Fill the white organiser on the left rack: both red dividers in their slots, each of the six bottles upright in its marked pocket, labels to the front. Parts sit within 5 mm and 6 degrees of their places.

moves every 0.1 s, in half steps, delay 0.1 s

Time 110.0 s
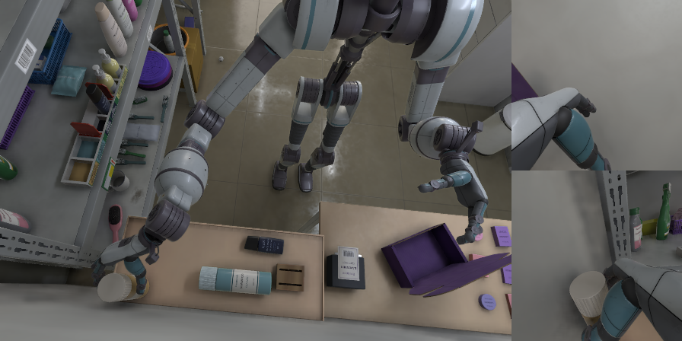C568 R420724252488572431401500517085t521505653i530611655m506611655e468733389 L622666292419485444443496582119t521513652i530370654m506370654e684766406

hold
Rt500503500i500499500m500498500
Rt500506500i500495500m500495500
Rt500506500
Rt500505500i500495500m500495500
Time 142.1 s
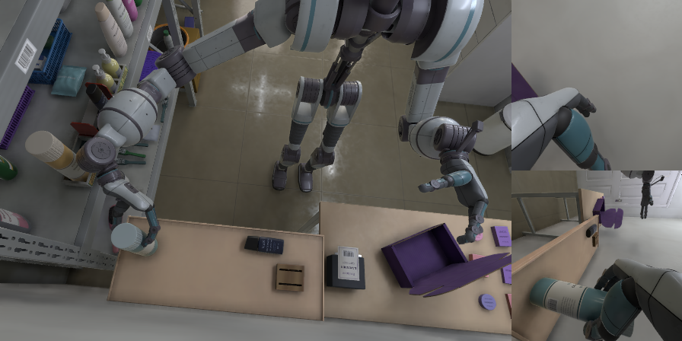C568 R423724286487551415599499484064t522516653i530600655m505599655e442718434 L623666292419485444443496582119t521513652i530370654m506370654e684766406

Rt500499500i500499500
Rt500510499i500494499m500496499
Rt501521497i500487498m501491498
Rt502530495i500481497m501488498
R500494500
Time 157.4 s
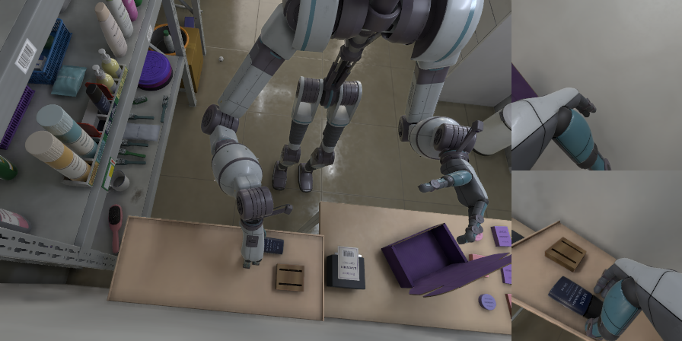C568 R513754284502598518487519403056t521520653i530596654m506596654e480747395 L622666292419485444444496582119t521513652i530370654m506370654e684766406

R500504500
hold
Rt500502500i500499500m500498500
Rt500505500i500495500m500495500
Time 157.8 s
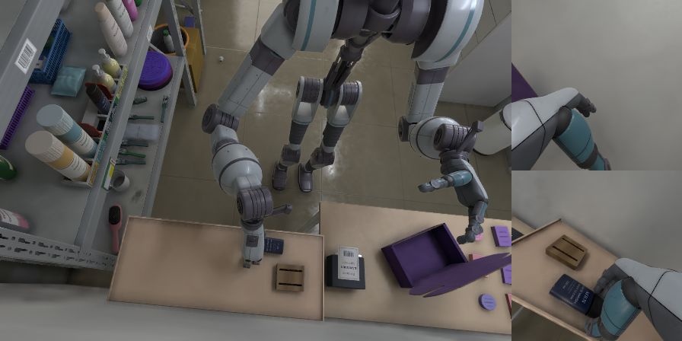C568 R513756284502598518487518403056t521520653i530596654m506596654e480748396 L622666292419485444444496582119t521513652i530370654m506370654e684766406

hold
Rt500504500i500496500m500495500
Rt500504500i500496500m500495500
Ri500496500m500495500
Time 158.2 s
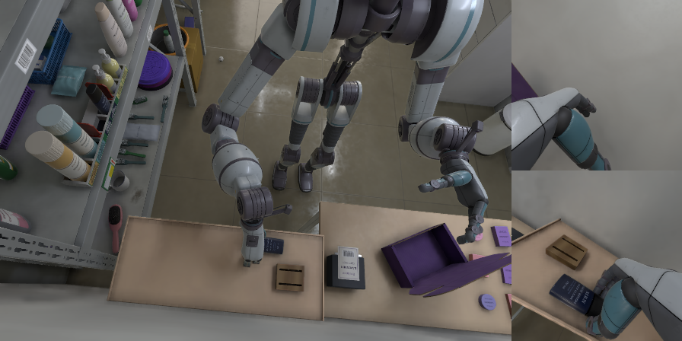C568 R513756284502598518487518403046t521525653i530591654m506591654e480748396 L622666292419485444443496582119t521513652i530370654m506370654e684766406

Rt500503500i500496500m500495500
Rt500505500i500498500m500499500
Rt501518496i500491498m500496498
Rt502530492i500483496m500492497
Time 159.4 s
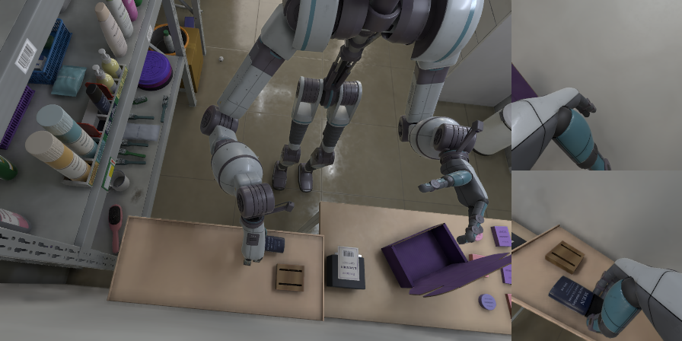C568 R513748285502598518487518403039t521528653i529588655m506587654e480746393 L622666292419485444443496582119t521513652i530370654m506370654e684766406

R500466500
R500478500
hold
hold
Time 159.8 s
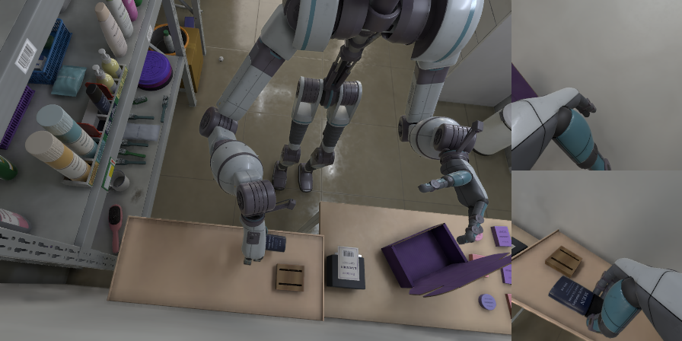C568 R513742284502598518487518403039t521528653i529588655m506587654e479744390 L622666292419485444443496582119t521513652i530370654m506370654e684766406

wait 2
R485490503500498502500
R468482507497494504500
R456476510492488511500
R455480514489484516500
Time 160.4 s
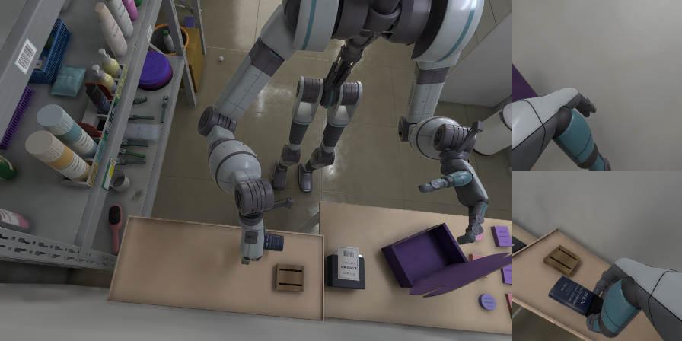C568 R510740285500598518489518402039t521528653i529588655m506587654e477742391 L623666292419485444444496582119t521513652i530370654m506370654e684766406

R454480516486480522500
R454482518483478526500
R452482518481478527500
R450484518481480529500
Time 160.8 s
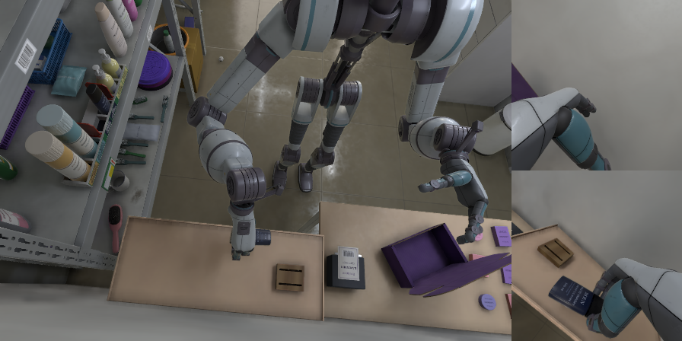C568 R500736287484598507500507400039t521528653i529588655m506587654e467738398 L622666292419485444444496582119t521513652i530370654m506370654e684766406

R448484517481484529500
R446486517482488531500
R447488515484490534500
R447490511486494536500t504533490m500490497
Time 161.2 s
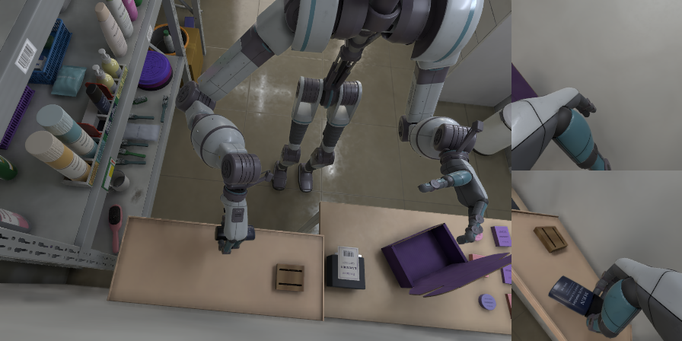C568 R488733290464593491512495401039t521528653i529587655m506587654e457733411 L622666292419485444444496583119t521513652i530370654m506370654e684766406

R446494509488498536500
R446494507489500537500
R447496503491504539500
R451500502493506539500
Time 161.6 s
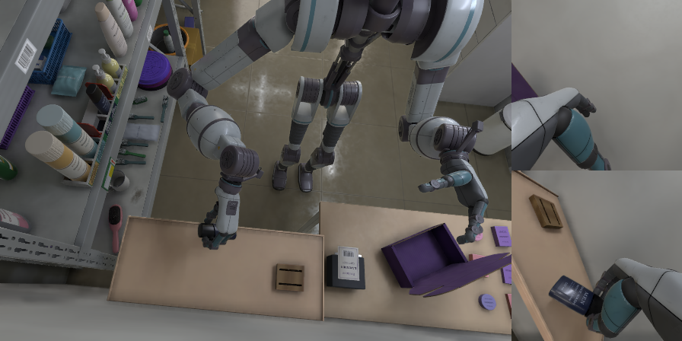C568 R476731292442579482517490402039t522528653i529588655m506587654e450728420 L622666292419485444444496582119t521513652i530370654m506370654e684766406

R453504500497508538500
R454504498499510538500
R454506496501512539500
R456508496502512537500
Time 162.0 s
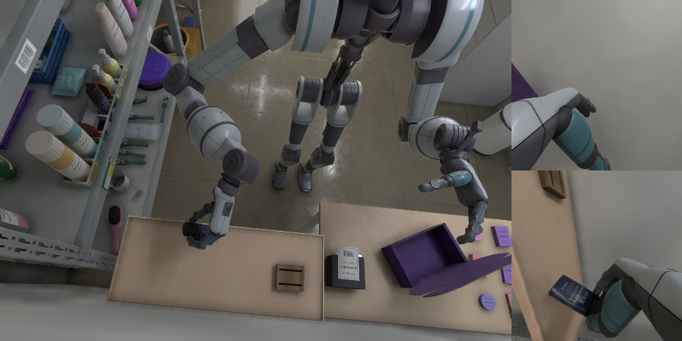C568 R465730291422560483514491401039t522528653i529588655m506587654e448726422 L622666292419485444443496582119t521513652i530370654m506370654e684766406

R460508497502512533500
R464506498505510531500
R468508496505510529500
R472508497505508527500
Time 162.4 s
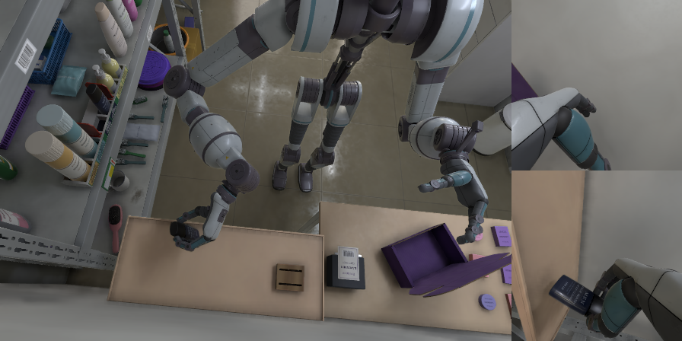C568 R456731291409539491508495400039t522528653i529588655m506587654e449726420 L622666292419485444443496582119t521513652i530370654m506370654e684766406

R476510498506508523500
R476508498504508521500
R478508498505506519500
R478508500505504517500
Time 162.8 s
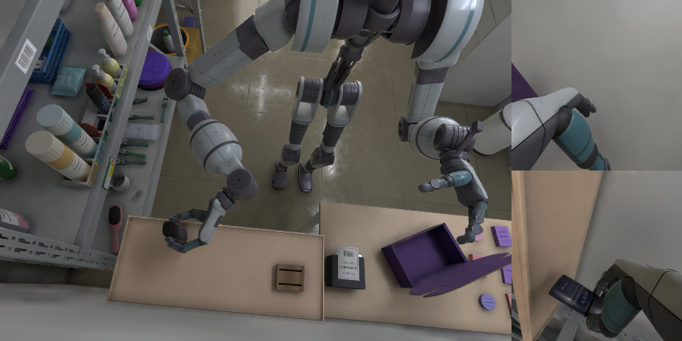C568 R450732291403523497503500400039t522528653i529588655m506587654e449726418 L622666292419485444443496582119t521513652i530370654m506370654e684766406

R476508500504504513500
R476510500503504509500
R486508502
R494502501502500502500
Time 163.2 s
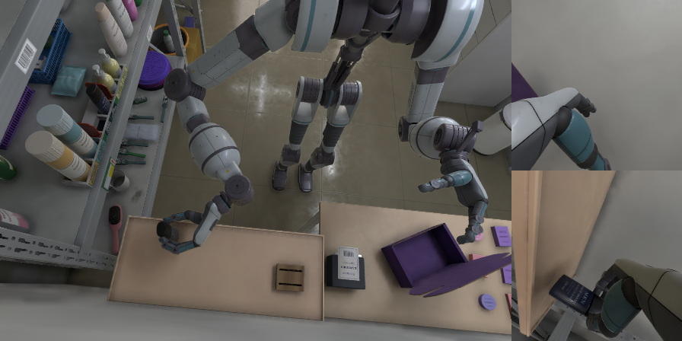C568 R445733291401513501499502400039t522528653i529588655m506587654e449726418 L622666292419485444443496582119t521513652i530370654m506370654e684766406

hold
hold
hold
R502502500
R504504501499500504500
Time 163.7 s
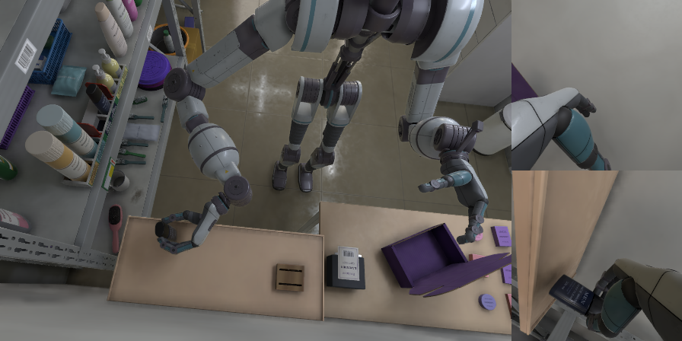C568 R444734291401512501499503400039t522528653i529588655m506587654e449726418 L622666292419485444443496582119t521513652i530370654m506370654e684766406

R506508501499500508500
R508510499500500510500
R510510500500500510500
R510512500501500508500
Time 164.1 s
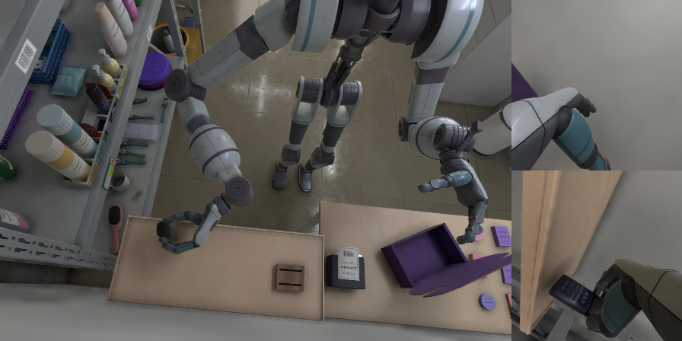C568 R445735291400508501499503400039t522528653i529588655m506587654e450727418 L622666292419485444443496582119t521513652i530370654m506370654e684766406

R504512501t502533490
R500512500
R500512500
R500512500
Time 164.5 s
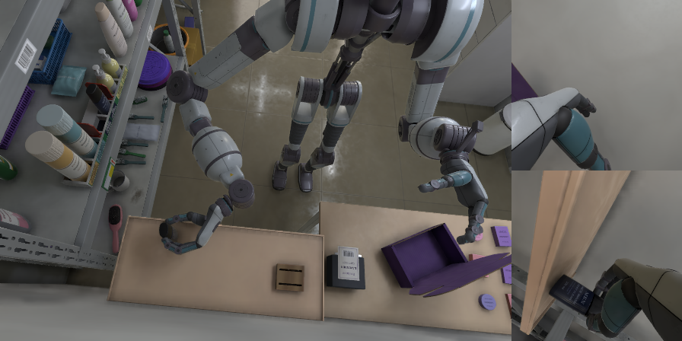C568 R446737291400504501499503400039t521528653i529588655m506587654e451728418 L622666292419485444444496582119t521513652i530370654m506370654e684766406

R500512500
R500500500
R500498500
hold
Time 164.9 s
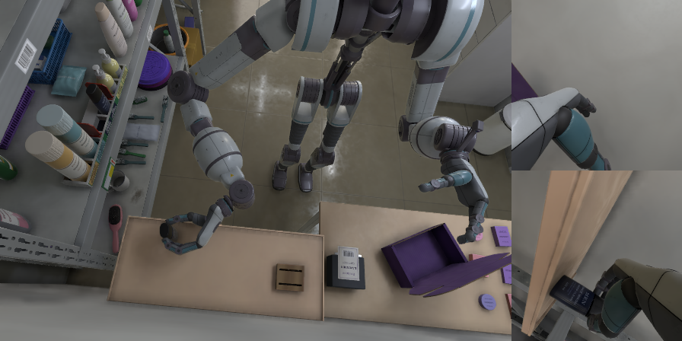C568 R447738291400504501499503400039t520528653i529588655m505587654e451729418 L623666292419485444443496582119t521513652i530370654m506370654e684766406

hold
hold
hold
Rt503528492i500482495m500491498
R500498500t501512498i500492499m500496500
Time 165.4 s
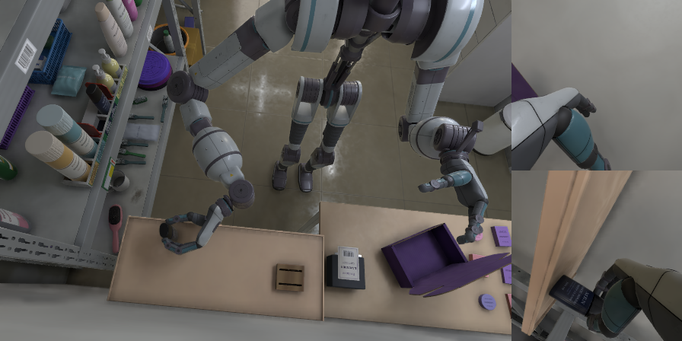C568 R447738291400504501499503400039t521528653i529588655m506587654e451728418 L623666292419485444443496582119t521513652i530370654m506370654e684766406

Rt500499500i500501500m500500499
Rm500500499
Rm500501500
Rt499500500i500501500m500501500
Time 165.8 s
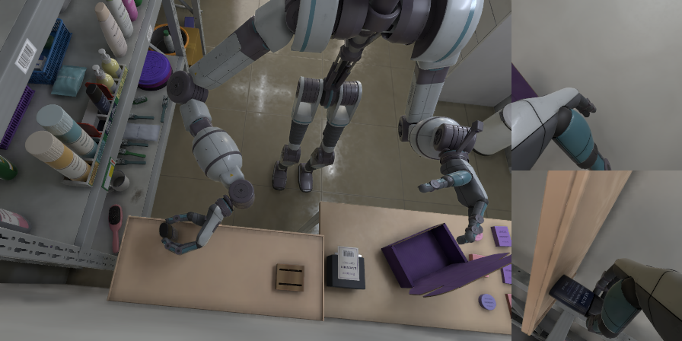C568 R446738291400505501499503400043t521526653i529589655m505588654e451728418 L622666292419485444444496582119t521513652i530370654m506370654e684766406

Rt500499500i500502500m500503500
Rt500494500i500506500m500506500
Rt500492500i500508500m500507500 L500500500
Rt500495500i500505500
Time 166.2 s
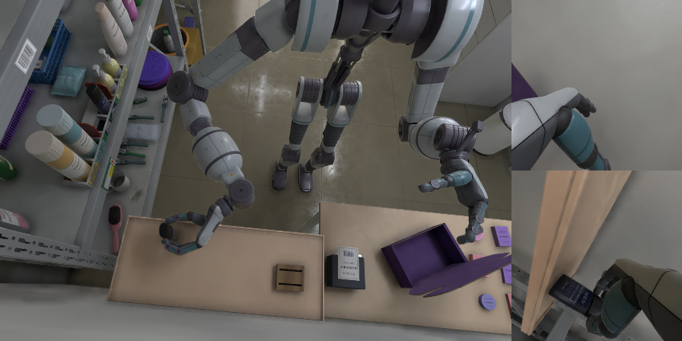C568 R447737291400505501499503400047t521524653i529592655m505591654e451728418 L622666292419485444444496582119t521513652i530370654m506370654e684766406

Ri500501500
hold
Rt501501500
R512498500
R528496501
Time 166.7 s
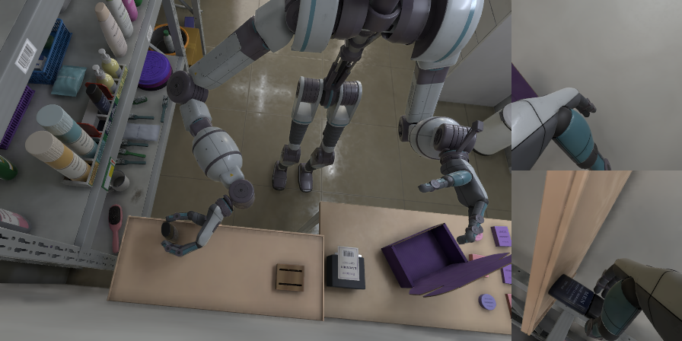C568 R447737291400505501499503400057t521519653i529596655m505596654e451728418 L622666292419485444444496582119t521513652i530370654m506370654e684766406

R539484511496500497500
R537470521493502495500t500501500i500499500m501499500
R526466523486504487500t500505500i500496500m501496500
R515472517479504480500t500506500m500498500
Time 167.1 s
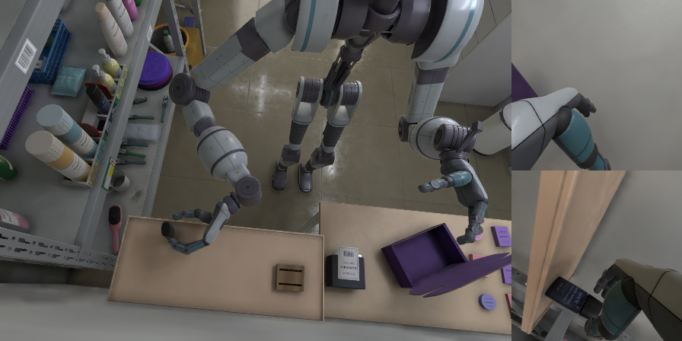C568 R453734293400506501499501400056t522520653i529596655m505596654e453730417 L622666292419485444444496582119t521513652i530370654m506370654e684766406

R508480512476506475500t500501500i500499500
R505482509474506473500t500501500i500499500m500498500
R505484509474506473500t500510499i500493499m500496500
R503484509472506473500t499500500i500499500m500499500e511514506
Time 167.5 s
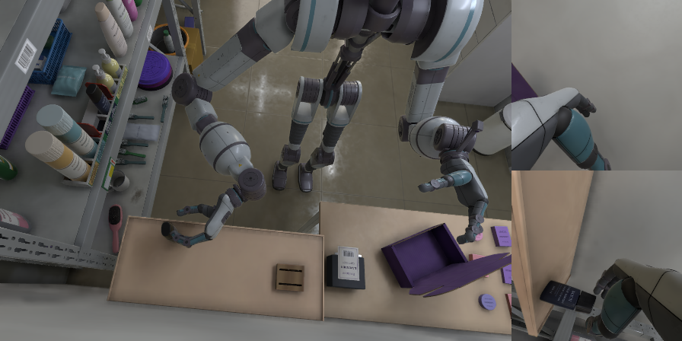C568 R455730296403523502494485401050t522523653i529593655m506594654e455733419 L622666292419485444444496582119t521513652i530370654m506370654e684766406

R503484509473508471500t500499500e511514506
R501482508473508471500m500501500
R500482510473506471500
R500486510475506471500
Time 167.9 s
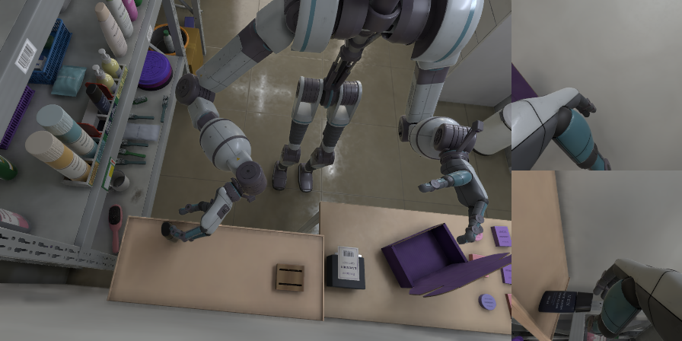C568 R456728298410543501485469406047t521525653i529592655m506592654e457736420 L622666292419485444444497582119t521513652i530370654m506370654e684766406

R496484510475506471500
R496484510475506469500
R494488511475508469500
R490486510475508469500
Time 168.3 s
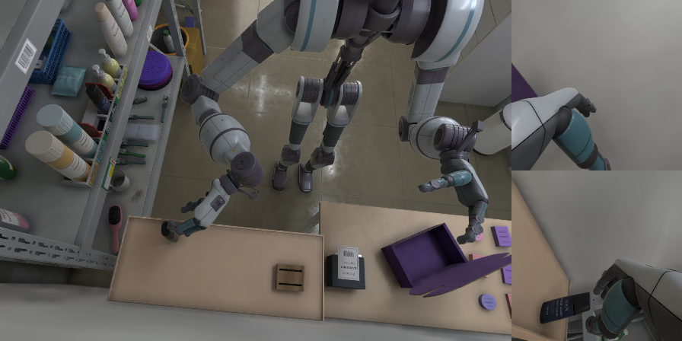C568 R456726299421561495473457414048t521524653i529592655m506592654e461741423 L622666292419485444444496582119t521513652i530370654m506370654e684766406

R488488510477508470500
R486490510477508470500e520520512
R486490508477508470500
R484492507477508470500
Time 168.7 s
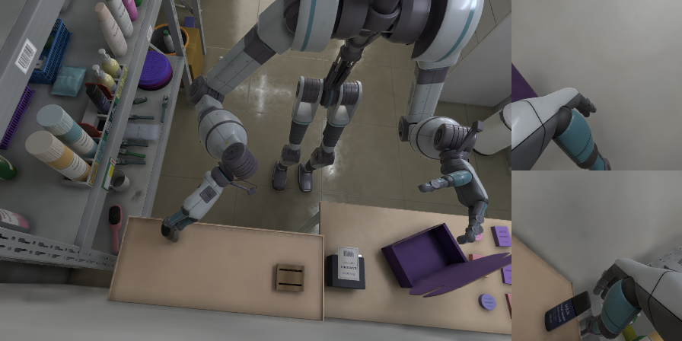C568 R455724301436576487458451424048t521524653i529592655m506592654e466745426 L622666292419485444444496582119t521513652i530370654m506370654e684766406

R484494507477508470500
R484494507477510470500
R483494507477510470500
R483494507477510470500
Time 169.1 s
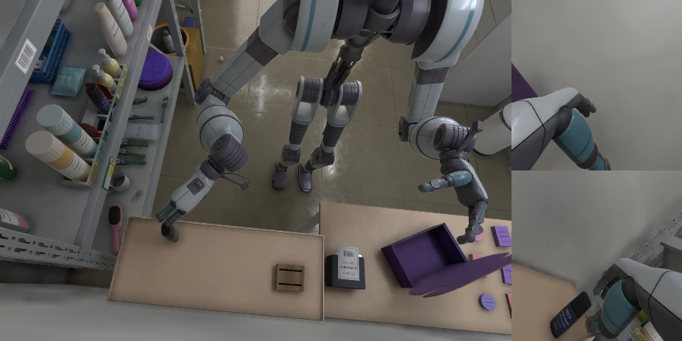C568 R452723302453585478442451435048t521524653i529592655m506592654e473751427 L622666292419485444444496582119t521513652i530370654m506370654e684766406

R483496507479510470500e531520497
R483498505481510472500
R483498505481510472500
R485500505482510473500
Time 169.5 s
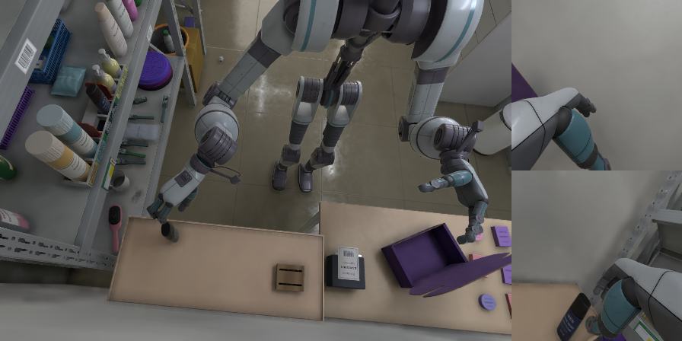C568 R450722303470590467428456446048t521524653i529592655m506592654e479755426 L622666292419485444444496582119t521513652i530370654m506370654e684766406

R485500505482510475500
R485500503484510477500
R485502503484510477500
R487500504484510477500
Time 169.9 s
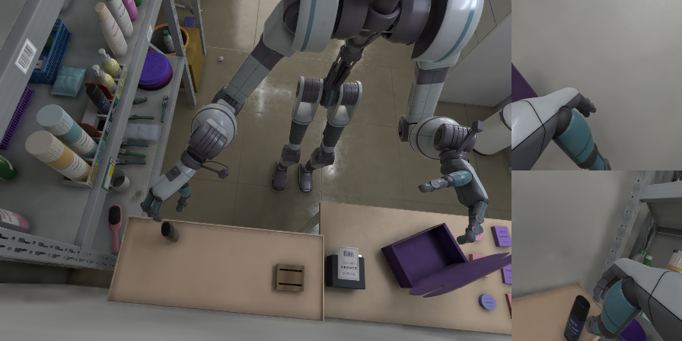C568 R447722303485589457417465456048t521524653i529592655m506592654e487759424 L622666292419485444444496582119t521513652i530370654m506370654e684766406

R487502504486510477500
R487500504485510479500
R489502504485510479500e526510488
R489504504485510479500
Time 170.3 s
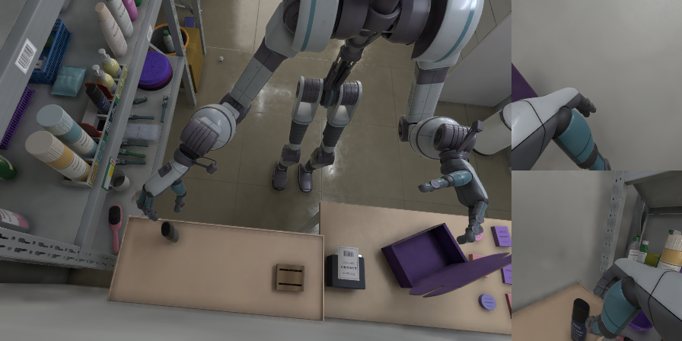C568 R445722304496586448409475466048t521524653i529592655m506592654e493762421 L622666292419485444443496582119t521513652i530370654m506370654e684766406

R489502502487510481500
R489502502487510481500
R491502503487508481500
R491504503487508481500
